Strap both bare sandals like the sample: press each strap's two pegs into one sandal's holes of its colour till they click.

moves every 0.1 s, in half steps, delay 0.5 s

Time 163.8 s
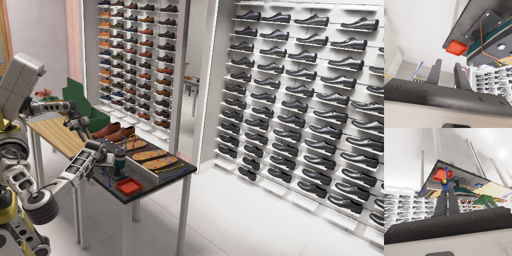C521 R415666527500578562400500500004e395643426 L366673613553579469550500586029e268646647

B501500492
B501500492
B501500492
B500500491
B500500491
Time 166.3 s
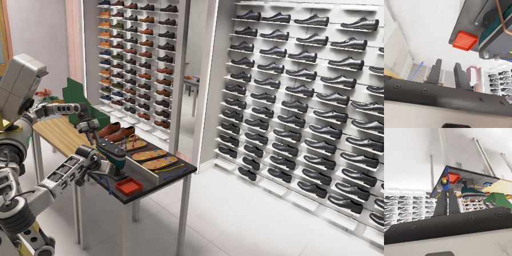C521 R416666512509578561401500514004e383643415 L380673605548579462562500578029e288646651

hold
hold
B501500499
B501500498
B500500497
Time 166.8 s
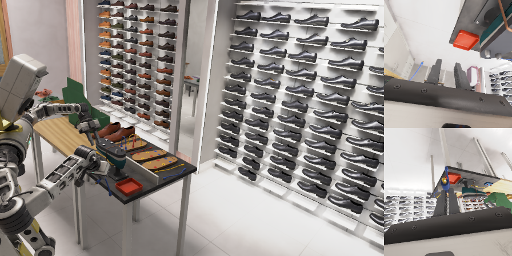C521 R416666511510578561401500515004e382643414 L380673604548579461563500578029e289646651

B500500497
B500500496
B501500495
B501500495
B500500495
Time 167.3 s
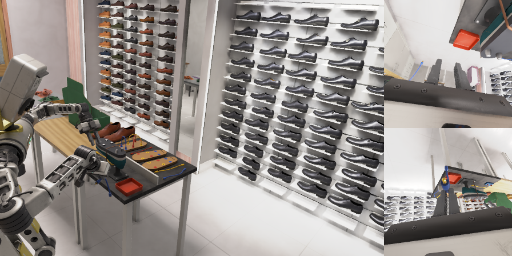C521 R417666511510579561401500515004e382643414 L381673604548579461563500578029e290646652

B500500494
B501500493
B501500492
B501500492
B500500492
